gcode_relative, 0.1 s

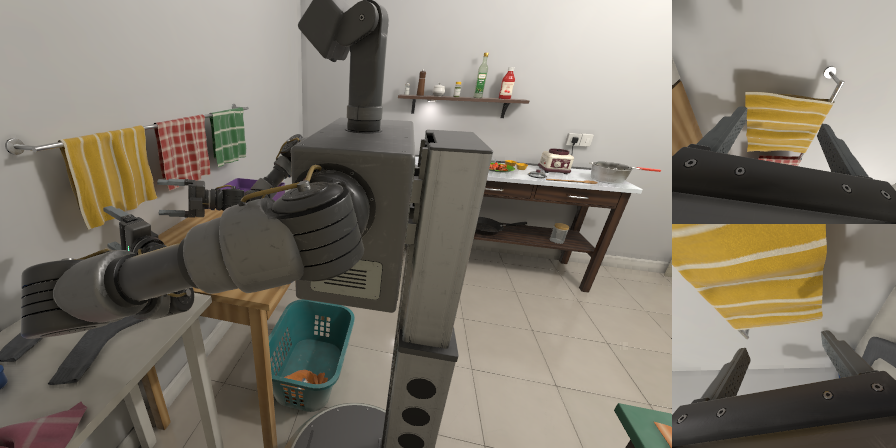R 683 -199 351, 84 53 15, 17 2 -99, 90. L 655 20 352, 94 -31 16, -17 -2 98, 90. Base. Camera -24 619 714, 18 -89 -42, -98 -20 2

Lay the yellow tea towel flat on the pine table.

T1 G91 G1 X0.3 Y0.5 Z-0.2
M100 (base) 5.6 -0.1 -1.8
